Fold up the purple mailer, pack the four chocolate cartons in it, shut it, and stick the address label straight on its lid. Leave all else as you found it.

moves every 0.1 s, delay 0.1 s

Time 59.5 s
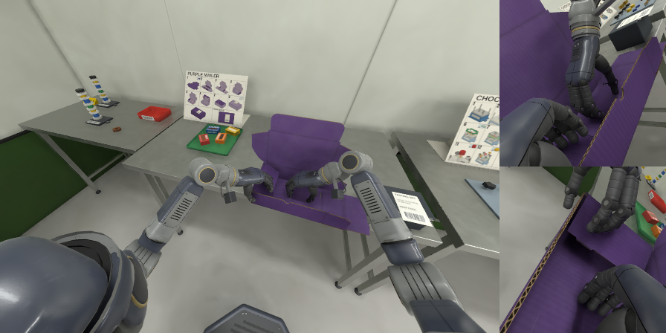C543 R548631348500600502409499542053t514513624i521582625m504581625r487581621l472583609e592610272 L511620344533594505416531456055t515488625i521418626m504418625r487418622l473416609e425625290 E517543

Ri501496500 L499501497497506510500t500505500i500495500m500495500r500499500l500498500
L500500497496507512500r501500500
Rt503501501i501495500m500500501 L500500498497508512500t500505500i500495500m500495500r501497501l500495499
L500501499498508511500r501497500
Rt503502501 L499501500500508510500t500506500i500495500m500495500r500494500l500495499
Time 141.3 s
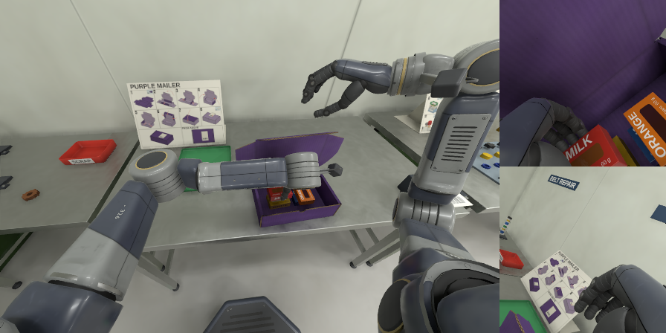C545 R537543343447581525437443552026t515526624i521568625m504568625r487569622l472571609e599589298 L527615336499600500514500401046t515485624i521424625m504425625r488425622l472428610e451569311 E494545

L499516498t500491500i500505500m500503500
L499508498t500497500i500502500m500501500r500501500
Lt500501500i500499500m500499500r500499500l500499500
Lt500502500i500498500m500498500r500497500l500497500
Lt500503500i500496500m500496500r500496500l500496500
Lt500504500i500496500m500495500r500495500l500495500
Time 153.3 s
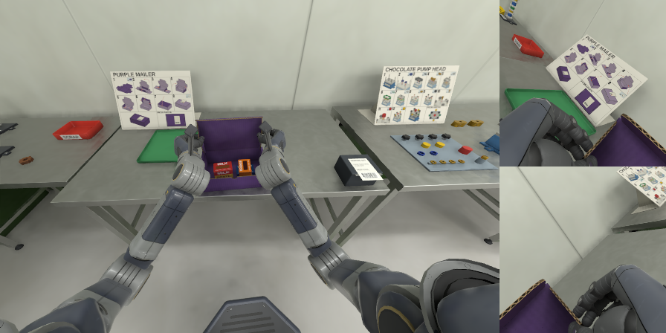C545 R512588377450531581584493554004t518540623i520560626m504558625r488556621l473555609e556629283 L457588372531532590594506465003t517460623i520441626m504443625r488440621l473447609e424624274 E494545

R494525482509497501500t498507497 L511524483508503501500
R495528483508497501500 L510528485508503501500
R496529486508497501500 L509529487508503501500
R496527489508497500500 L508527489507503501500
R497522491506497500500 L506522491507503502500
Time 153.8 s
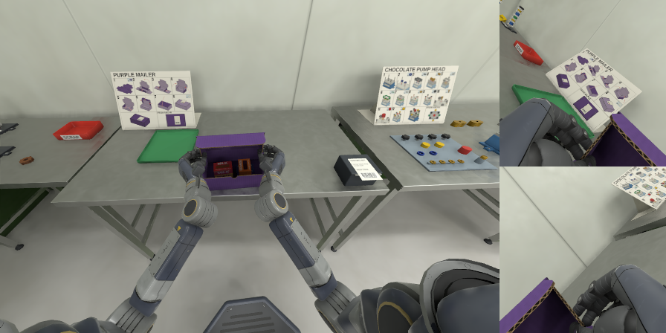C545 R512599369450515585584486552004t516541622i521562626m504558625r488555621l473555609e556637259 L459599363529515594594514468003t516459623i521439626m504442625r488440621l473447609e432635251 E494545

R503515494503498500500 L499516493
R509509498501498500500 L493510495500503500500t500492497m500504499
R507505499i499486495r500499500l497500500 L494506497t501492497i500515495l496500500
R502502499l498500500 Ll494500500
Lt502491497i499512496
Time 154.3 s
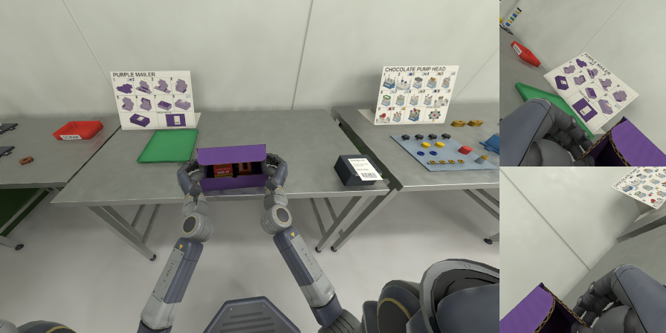C545 R515605366448509585583482553002t515541622i521559625m504557625r488555621l473555609e555637247 L456605359531509594593517467001t515459623i521441626m504444625r488440621l474447609e442637235 E494545

Lm500502499l500501500
Rt502508498r500499500 Lt501493497i499509497m500501499l501500500
Lt500498499i501503499m500501500
Rt502507498i500490497m500498499 Lt500501500i501499500m500499500r500499500l500499500
Lt500502500i500498500m500498500r500498500l499498500
Rt502508497i500489496m500497499r500499500 Lt500503500i500498500m500497500r500497500l499496500
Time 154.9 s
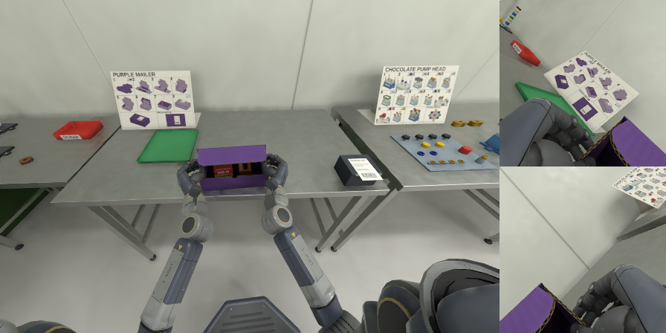C545 R515606366448509585583483553002t515541623i521558625m504557624r488553621l472555609e555637247 L456606359532510594593517467003t515460623i522440626m504443625r488440621l472447609e442637235 E494545

Lr500499500
Lt500501500r500502500l500498500
Rt501509497i499489496m500499500 Li500500499
Lt500503500i500497499m500496500r500499500l500497500
L500499496t500505501i499497499l500493500
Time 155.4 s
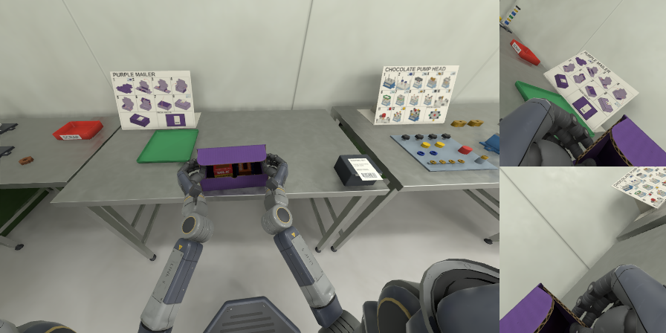C545 R515606366448509585583483553001t516540623i522558625m504556624r488552621l472555609e554637247 L457606359532510594593517467008t515462623i522438626m504441625r488440621l471443609e442637235 E494545

L500499492t500507501i499497500m500495500r500496501l499491500
L499499484t500506501m500496500r500496501l501492500
L495498476t500507501i500497500m500496500r500495501l501493500e543494465
L480497475m500497500r500496500
L466495479499500501500t500505500i500497500m500497500r500496500l501496500
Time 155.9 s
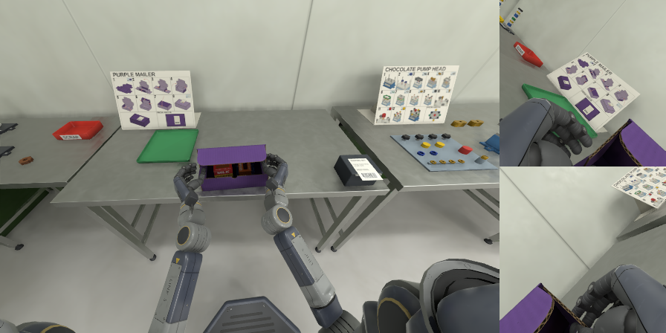C545 R515606366448509585583483553001t516540623i521558625m504556625r488552621l472555609e554637247 L455605351532510594593517466023t515471624i521434625m504434625r488434622l472432609e454636225 E494545

Rt502509497i499488496r500499500 L467485490494500506500t500504500i500497500m500497500r500496500l500497500
L478473501487501512500t500504500i500497500m500497500l500497500
L492467508483502515500t500504500i500496500m500496500r500496500l500496500
Rm500500501 L502465510482503515500e446502573
L507465511481504516500t500504500i500496500m500496500r500496500l500496500e453489585
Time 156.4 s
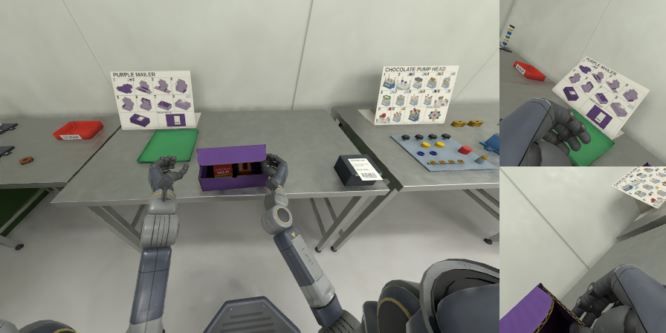C545 R515606366448509585583483553001t516540623i522558626m504556625r488551621l472555609e555637247 L443594350530534589588526461034t515477624i521429625m504429625r488428622l473426609e446637232 E494545

L516465509479506517500t500504500i500497500m500496500r500497500l500497500e469475593
L524466507478507517500l500497500e488463594
R500500499 L532472507477509518500t500504500i500496500m500496500r500496500l500496500e502455585
L538483510476513519500e507451570
L540494512475516520500t500505500i500495500m500496500r500495500l500495500
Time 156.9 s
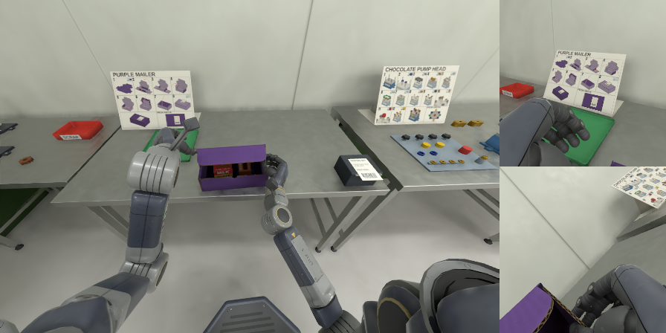C545 R515606365448509585583483553002t516540623i522558626m504556626r488551621l472555609e555638246 L455579354523574563570532437044t515482624i521424625m504423625r487423622l473421609e434623280 E494545

L540502513476518519500l500497500
L539506514477521517500
L537507514479524516500
L533506513482524514500
L528506510484521512500
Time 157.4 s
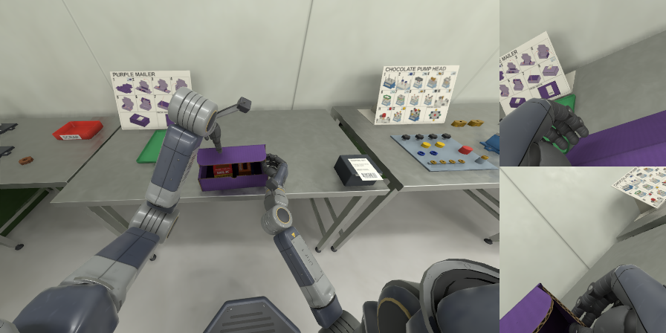C545 R515606365448509585583483553002t516540623i522558626m504556626r488551621l472555609e554637246 L476582360508598518529515405051t515486624i521420625m504420625r487420622l473418609e441600301 E494545

L519504507489515508500
L508502503
Rt501511496i498487495r500499500 L501500500500501500500
hold
hold
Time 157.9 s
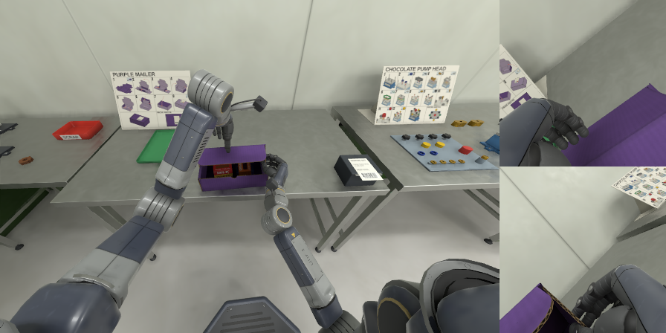C545 R515606365448509585583483553001t516540623i521557626m504556626r488551621l472555609e554637246 L483584362499600503511503401051t515486624i521420625m504420625r487420622l473418609e445593305 E494545

Rt501505499i500494498 L499511491501499500500t500501500i500499500m500498500r500498500l500498500
Rt501500500i501500500r500501500 L499520484t500502500i500498500
Rt500499500i501502500m500502500r500502500l500502500 L500519486502499500500
Ri501500500m500501500r500501500l500501500 L500512491
R500499497t500499500i500501500m500502500r500502500l500502500 L500509494501500500500
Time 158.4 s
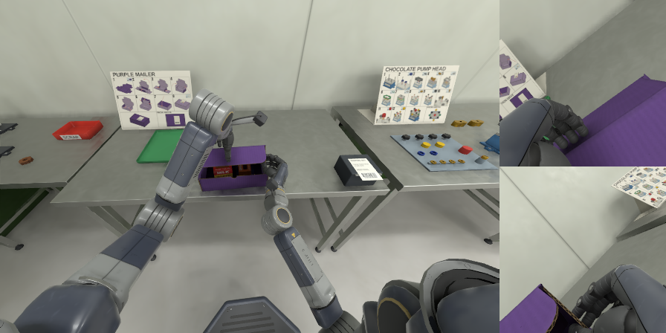C545 R515606365448510585583483553004t516539623i521559626m504557626r488552621l472556609e554637246 L483590358499600506512506401055t515488624i521418625m504418625r487418622l473416609e444599302 E494545

R502498493t500500499m500501500r500501500l500501500 L500507496502500500500t501500500i499501500m501502500r500501500l500501500
R505498484t500492500i500507500m500508500r500508500l499510500 L500506496503500501500
R510498477t500494501i500504500m500505500r500509500l500507500 L500506497505500501500t500499500m500501500r500503500l500503500e493508494
R523497480t499488501i500507500m500508500r500509500l500508500 L500508497514499502500t500491500i500504500m500502500r500505500l500505500
R536496487500500499500t499494501i500502500m500503500r500508501l500505500 L500511497522499503500
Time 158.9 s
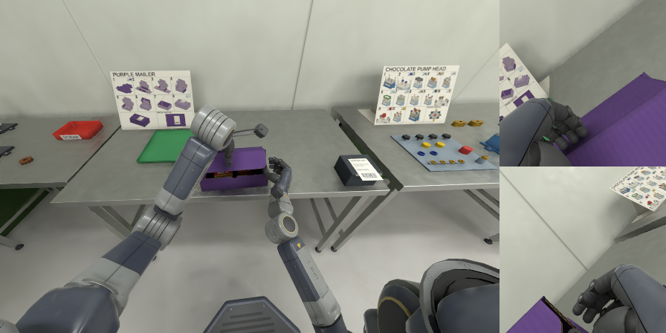C545 R518605358448510585583483553016t516532624i521564626m504563626r488560621l472564609e553637238 L483594356498599515512515402055t515488624i521419625m504418625r487420622l473418609e442604299 E494545

R540492493499500495500t499494501i500505500m500505500r500509501l500507500 L500512497526500503500r500503500l500503500
R538487497498501491500t500498500 L499512499527500503500t500493499i500504500m500502500r500503500l500503500
R536485496496502486500 L499512500527500503500t500493499i500504500m500503500r500501500l500503500
R536484493494502482500t500499500 L499512501527500504500i500504500r500501500l500503500e486531455
R539485491493502481500 L500513499525500503500t500494500i500504500m500503500l500503500
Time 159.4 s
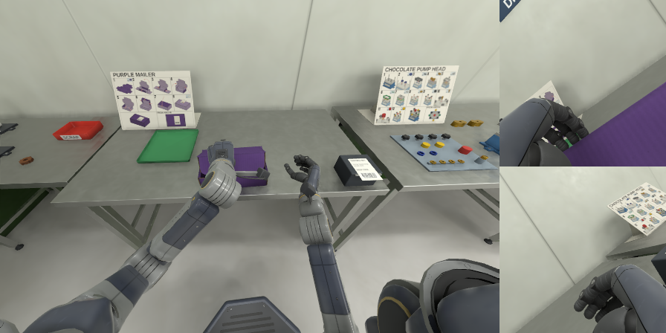C545 R540600355452522585580472553028t515525624i521569626m504569626r488570622l472571609e549635229 L482599357493580560510560421044t515481624i521423625m504421625r487423622l473423609e434622281 E494545

R543487489492502480500 L501516497521500503500i500504500
R546491487492501479500 L501518494514500502500t500494499i500505499m500503499l500502500
R549493486493499479500 L501517493507501501500t501494499r500501500l500502500
R551495485494498480500 L501511494497500500500t500497500i500504500m500502500l500499500
R551497483496496480500 L501505494489500499500t500504500i500499500m500499500r500498500l500495500
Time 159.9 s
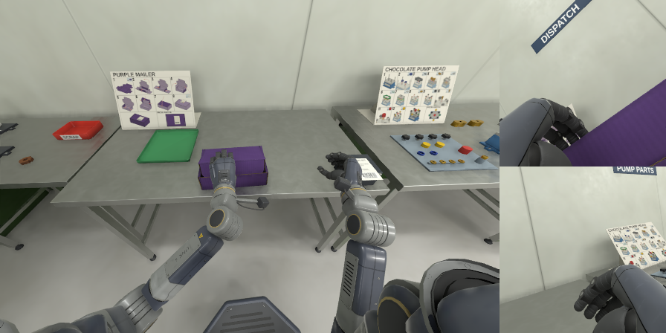C545 R566595348467549580566451557029t515524625i521569626m504569626r488570622l472571609e549637236 L483606356491562578507579439038t515476624i521424625m504423625r487424622l473427609e433633259 E494545

R553499482497495479500 L502503494485500498500t500511500i500496500m500496500r500495500l500493500
R554500482498494477500 L501503494483500498500t500508500i500498500m500499500r500497500l500494500
R553501481499493476500 L501504493480500498500t500509500i500496500m500496500r500495500l500495500
R552502481500492475500 L501506493477500497500i500497500m500497500l500495500e503484532
R549502482500493473500 L501508494475500496500i500497500m500497500r500496500e505481534
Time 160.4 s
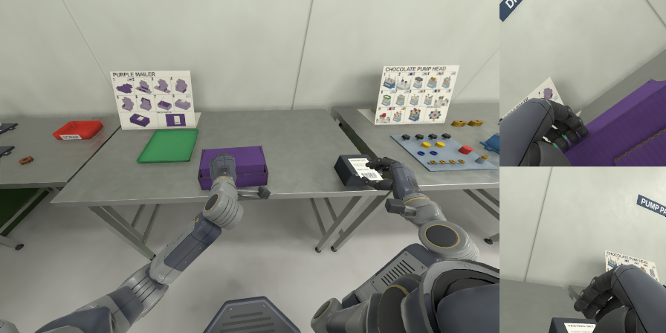C545 R596596338483564575534432565029t515524625i521569626m504569626r488570622l472571609e552637252 L483609352493583555510555417054t515486624i521417625m504417625r487419622l473418609e434629269 E494545

R542502484500495474500 L501509496474500497500t500502500i500498500m500499500l500497500
R525501490499497484500 L501509497479501498500
L500508498486501498500i500501500m500502500
R499499499500500499500 L499507499m500503500
L499502499m500504500
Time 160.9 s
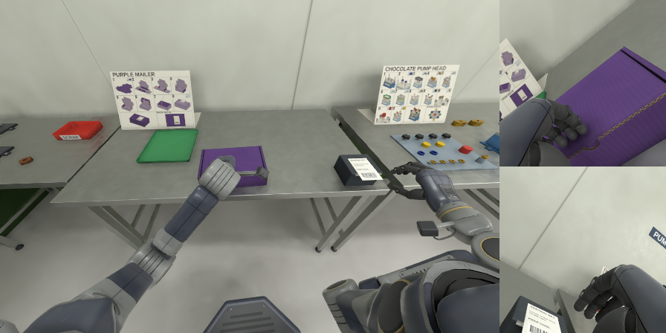C545 R612597333497567574509426567029t515524625i521569626m504569626r488570622l472571609e561635263 L484614349497598521511522403060t515489624i521415625m504413625r487416622l473414609e436621283 E494545

L499487498i500501500m500505500
L499473499
L499474500m500501500
L499485499
L499493499m500499500
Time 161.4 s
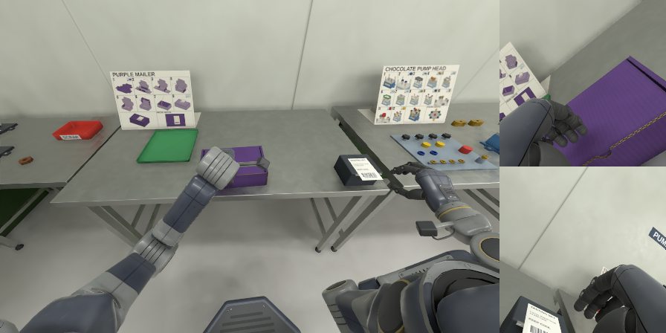C545 R611597333497567574509426567029t515524625i521569626m504569626r488570622l472571609e561635263 L484605349497598521511521403058t515490624i521416625m504417625r487416622l473414609e438617288 E494545

hold
hold
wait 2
R498514515
R497529529500499500500
R497529529
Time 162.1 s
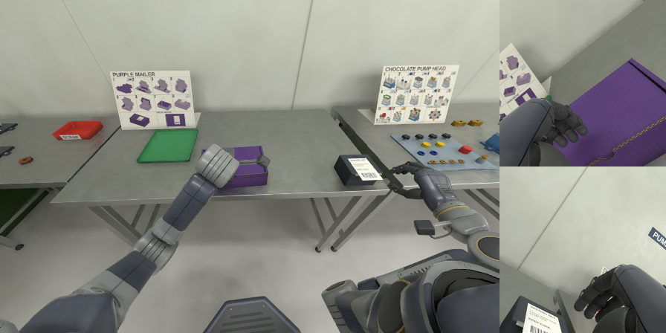C545 R611600336497567574509426567029t515524625i521569626m504569626r488570622l472571609e560636262 L484604349497598521511521403058t515490624i521416625m504417625r487416622l473414609e438616289 E494545

R498520521
R499514515
R499511511
R499507508
R499504505
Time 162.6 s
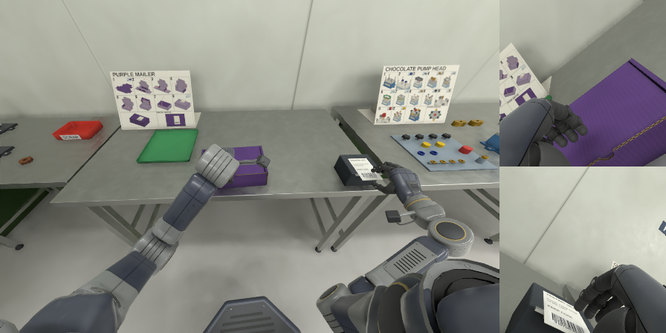C545 R611611347496567574508426567029t515524625i521569626m504569626r488570622l472571609e557636260 L484604349497598521511521403058t515490624i521416625m504417625r487416622l473414609e438616289 E494545

R499501502
hold
hold
Rt500507500i500494500m500494500r500494500l500495500
hold
Ri500494500m500494500r500494499l500495500
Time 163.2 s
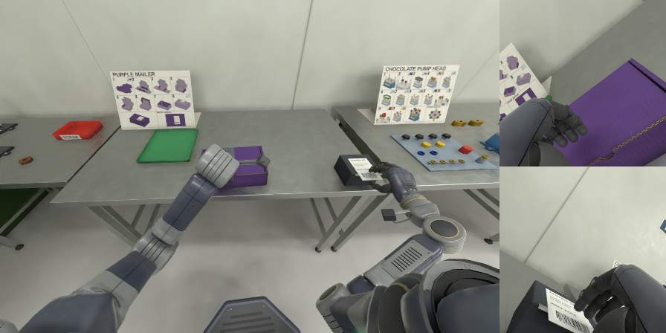C545 R610612349496567574508426567027t515525625i521568626m504568626r488569622l472571609e556636260 L484604349497598521511521403058t515490624i521416625m504417625r487416622l473414609e438616289 E494545

Rt500506500i500493500m500494500r500494499l500495500
Rt500505500i500494500m500494500r500494500l500495500
Rt500505500i500493500m500494500l500496500
Rt500506499i500493499m500494499r500495500l500496500
Rt500506499i500493499m500494499r500495500l500496500
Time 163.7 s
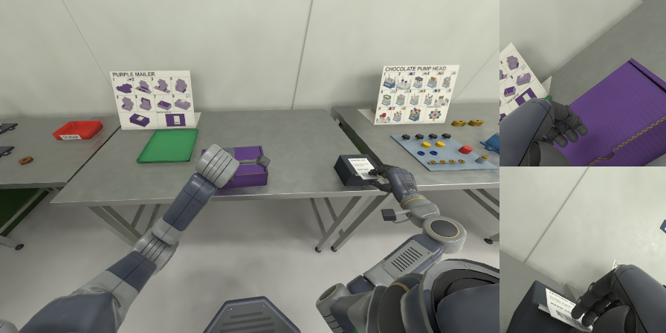C545 R610612349496567574508426567008t515535625i521558626m504558626r488559622l472562609e556636260 L484604349497598521511521403058t515490624i521416625m504417625r487416622l473414609e438616289 E494545

Rt500504500m500499500r500495500l500496500
R499500499t501505498i500498499m501497498r500493500l500491500
Rt501510496i499496498m501496497
Rt502515494i499494497m500495497r500497499
Rm500497499r500495498
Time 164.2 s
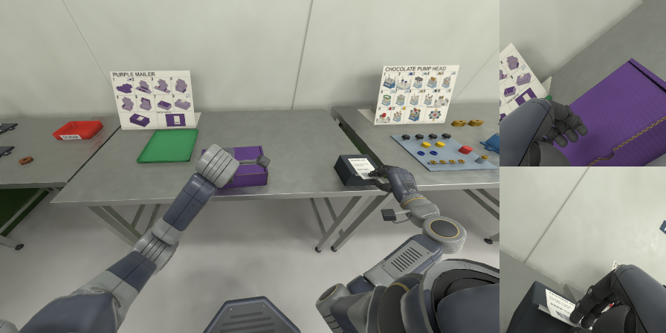C545 R610612349497567574508426567002t515537625i521552625m504555625r487554623l472553609e556636260 L484604349497598521511521403058t515490624i521416625m504417625r487416622l473414609e438616289 E494545

Rm500496499
Rr501494497
hold
hold
R500498494 L495499504499506500500t500497500i500501500m500501500r500503500l500502500
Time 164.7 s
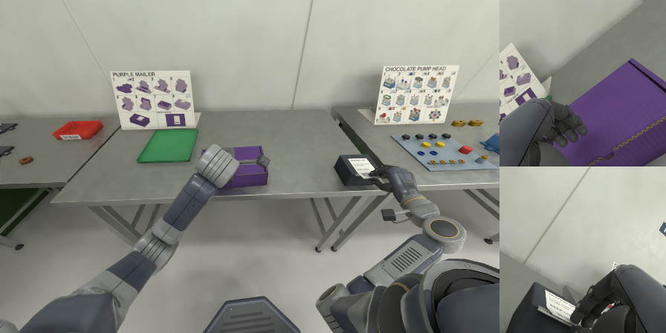C545 R610612349497566575507426566000t515539624i521552624m504555625r487554622l473551609e557636260 L484604349497598521511521403058t515490624i521416625m504417625r487416622l473414609e439616289 E494545

R500494489 L490498509498512500500t501489500i500505500m500503500r500505500l500505500
R501488484 L488498511499514500500t500495500m500505500
R500482482t502510497i500494498r501495498 L487497510499515501500t500496500i500505500m500505500r500505500l500505500
R500477483t501508497i500493497r500499500 L487497511499515501500t499499500i500505500m500505500r500504500
R501472483 L487497512499514500500t500494500i500503500m500501500r500505500l500505500e484495500
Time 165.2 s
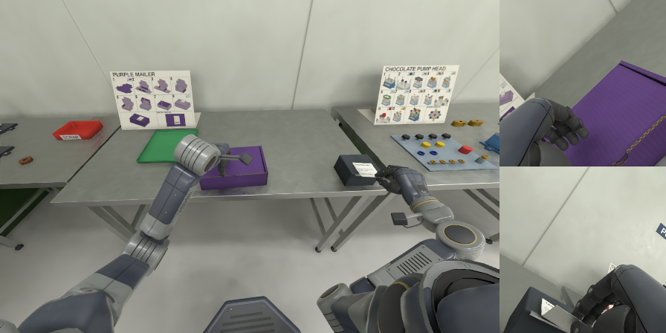C545 R611606343496567574508426567000t515542623i521553625m504553625r488549620l473551609e557636260 L478604354501598518488518402046t515483624i521422625m504422625r487422622l473420609e433616288 E494545

R501464482 L487499513498514500500t500499500i500503500m500503500
R499459482 L486498513498514501500t500497500i500503500r500506500l500506500
R495466488 L486497513498514501500t501488498i500509499m500506499
R487477496 L486497513498514500500t500497500i500505500m500505500r500506500l500505500
R468488507500499500500 L486497514499514500500t500497500i500505500m500505500
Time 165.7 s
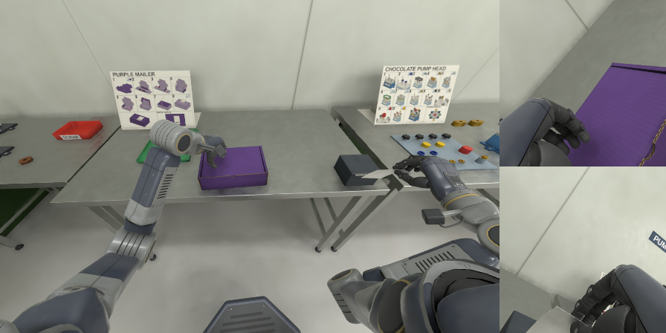C545 R610588335497567574508426567000t515541623i522552624m504553625r488549621l473551609e565633268 L471603362504599514462514409031t516474624i521430625m504427625r487429622l473427609e426612289 E494545

R451495516 L485497514499514501500t499500501i500504500m500504500r500505500l500505500
R444498519 L484497514499514501500m500505500
R444498518501499500500 L485497514499514500500t500497500i500505500m500505500r500505500l500505500
R445499517 L486497513498514500500t500496500i500504500m500504500
R445499518500499500500 L486497513498514501500t500496500i500504500m500505500r500505500l500505500
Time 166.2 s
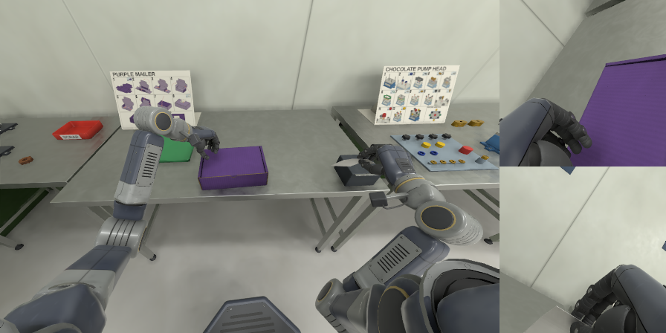C545 R583586344496567574507426567000t515541623i522552624m504553625r488549621l473551609e557636262 L464602370506599509439511422023t515473624i521436625m504434625r487436622l473434609e422605293 E494545

R446499518500498500500 L486497512499514501500t500496500i500504500m500505500
R446499517 L486498512499514501500t500496500i500504500m500505500r500505500l500505500
R446499516500499500500 L486498511499513501500t500496500i500504500m500505500l500504500
R446498515500499500500 L487497510500513501500t500496500i500505500m500505500r500506500l500505500
R446499515500499500500 L489497509500512500500t500496500i500505500m500505500r500506500l500505500
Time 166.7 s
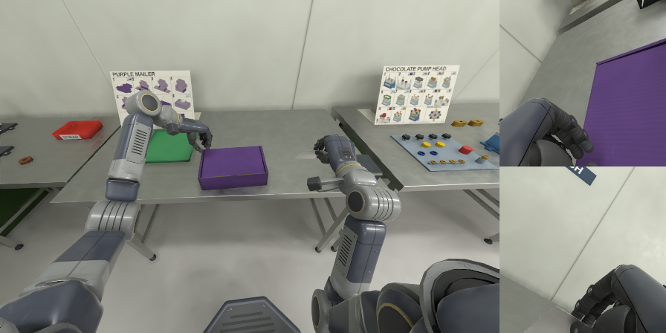C545 R552586354494567574506427568000t515541623i522552624m504553625r488549621l473551609e552637258 L456601377506600505420508440010t515467624i521442625m504442625r487442622l473440609e420595298 E494545

R446499514501499500500 L491498507499510500500t500496500i500505500m500505500r500506500l500505500
R446499514 L495499503t500496500i500505500m500505500l500505500
R445499513 L499499500t500496500i500504500m500504500
R444500513 L500499499t500496500
R445500513 Lt500496500
